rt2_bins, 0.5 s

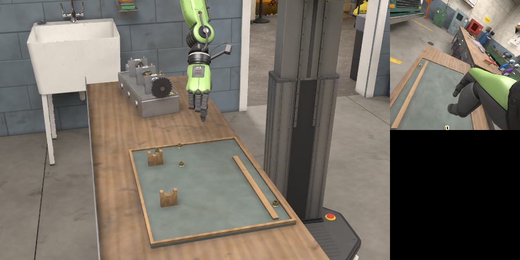R 417 -504 1046, 1 2 -100, 97 -26 0, 10, tips 15 29 125, 15 65 125, 7 43 74, -10 40 66. Base. Camera 1591 -704 1562, -89 13 -43, 15 99 -1

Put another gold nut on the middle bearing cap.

0 107 83 137 169 133 141 221 128 128 128 128 128 128 128 128 128 128 128 128 128 128 128
